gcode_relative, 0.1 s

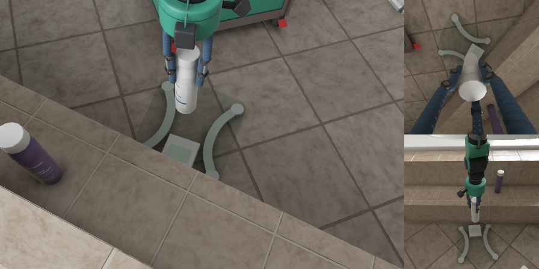R 637 -293 374, 2 -1 -100, 83 56 1, 48. Camera 1017 -437 905, -40 21 -89, 34 94 7

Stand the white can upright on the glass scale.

G91 G1 X-8.8 Y7.2 Z-21.3 A-0.1 B0.0 C0.1 S38.6
